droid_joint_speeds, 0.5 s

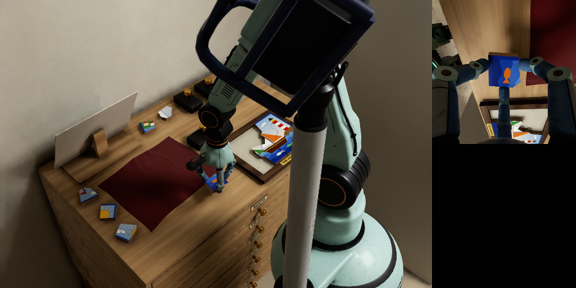R joints -13 13 138 -1 25 49, 306 76 58, -1 1 -100, 83 -56 -1, 48, tips 0 -32 146, 28 16 147, -27 16 147. Torso joints 314. Base. Camera -316 697 1027, 52 -51 -69, -70 -71 0

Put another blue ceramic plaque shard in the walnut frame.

[0.71, -0.07, 0.14, 0.13, -0.09, -1.02, 0.77, 0.000, 0.000, 0.000, 0.000, 0.000, 0.000, 0.000, 0.000, 0.000, 0.000, 0.000, 0.000, 0.000]
